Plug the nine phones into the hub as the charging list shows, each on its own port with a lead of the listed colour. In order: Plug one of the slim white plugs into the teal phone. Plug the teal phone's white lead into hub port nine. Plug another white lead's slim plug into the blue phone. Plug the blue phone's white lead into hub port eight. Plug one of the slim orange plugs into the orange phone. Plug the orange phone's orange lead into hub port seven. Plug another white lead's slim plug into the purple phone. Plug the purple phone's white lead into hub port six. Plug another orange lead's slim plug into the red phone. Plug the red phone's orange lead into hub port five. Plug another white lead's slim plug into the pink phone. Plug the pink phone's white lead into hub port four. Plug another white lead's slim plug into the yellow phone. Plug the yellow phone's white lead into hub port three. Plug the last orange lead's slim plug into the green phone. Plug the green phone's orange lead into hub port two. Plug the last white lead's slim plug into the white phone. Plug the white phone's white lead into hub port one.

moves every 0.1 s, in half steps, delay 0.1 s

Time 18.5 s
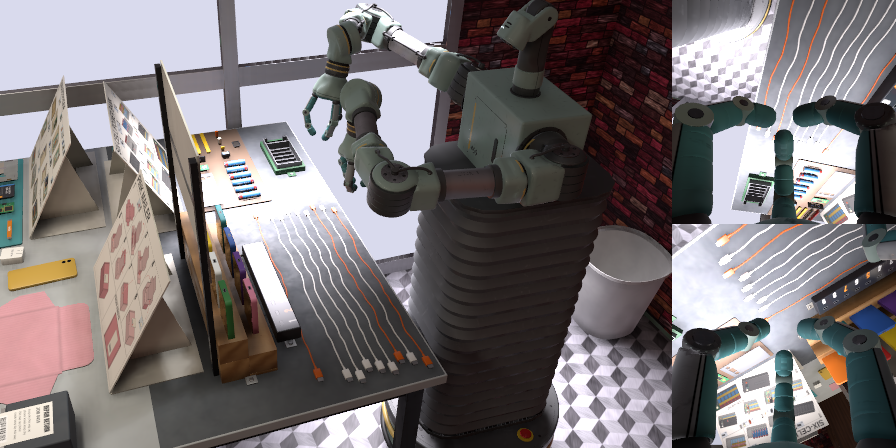C536 R503706641479594473441466427029t500477646i519511646m481511646e534663722 L524723605500600500460500408018t500517633i514492632m486492632e539681538

B520525534
B528536548
B532541555
B531541554
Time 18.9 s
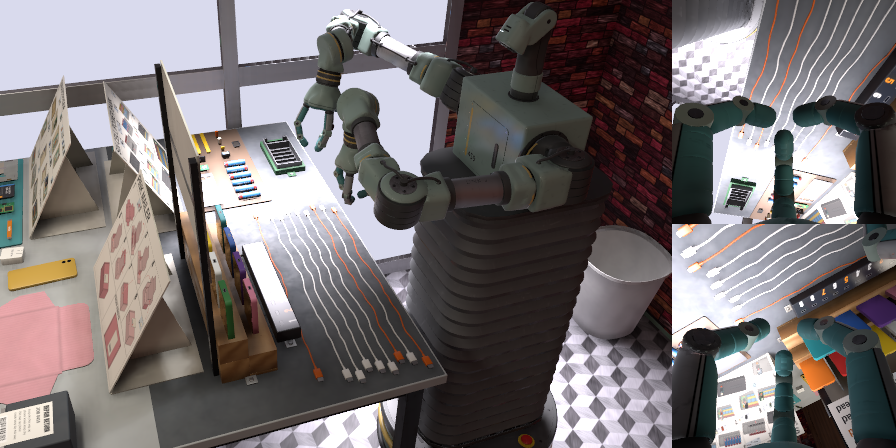C536 R496706621481594471448465422029t500477646i519511646m481511646e520662702 L521723587500600499468499405018t500517633i514492632m486492632e541681519

B527535546
B519523532
B508510515
R504496520 L504496520496500501500
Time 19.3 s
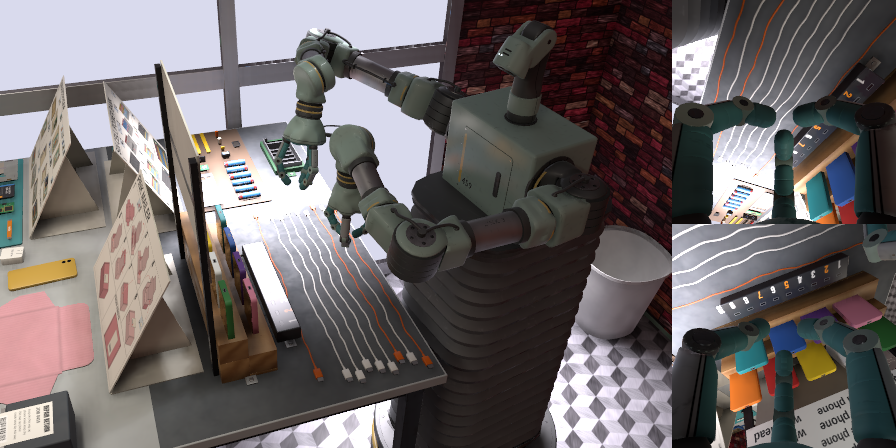C536 R489706582485594471459467415029t500477646i519511646m481511646e503663672 L518724552500600501481501402018t500517633i514492632m486492632e547681493

hold
hold
hold
hold
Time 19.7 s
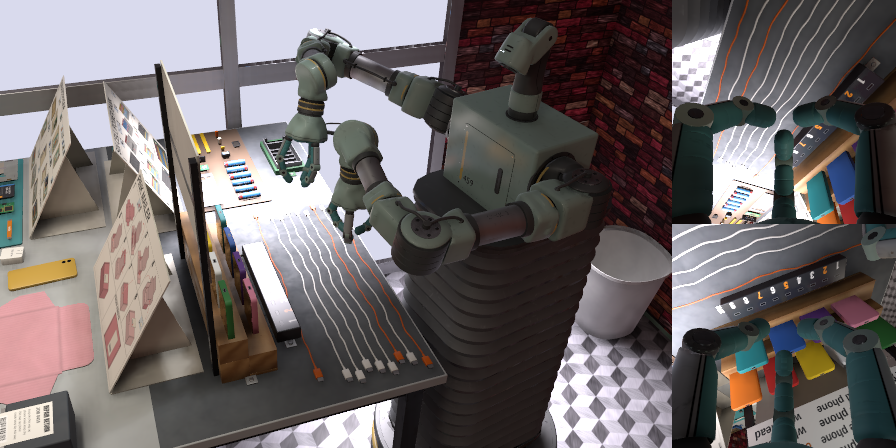C536 R490706585485594469459466415029t500477646i519511646m481511646e502663670 L519723555500600499482499402018t500517633i514492632m486492632e548681492

L504498492
hold
hold
hold
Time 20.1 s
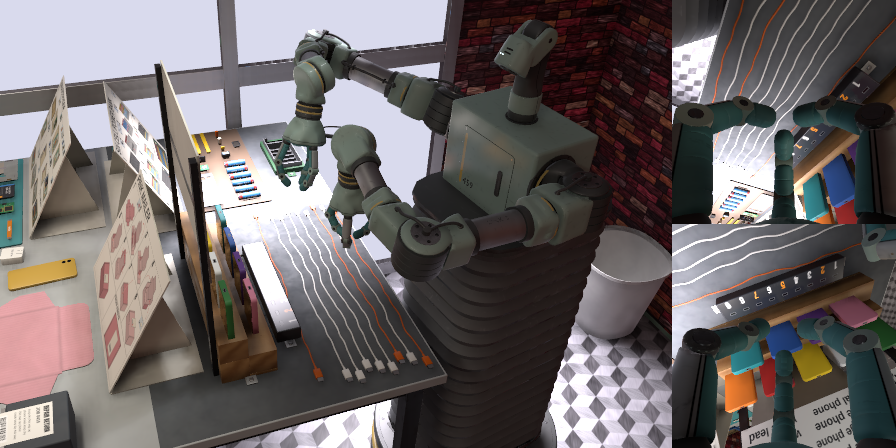C536 R489706582486594470459466415029t500477646i519511646m481511646e502663670 L518724552500600500482500402018t500517633i514492632m486492632e548681492

hold
hold
hold
hold
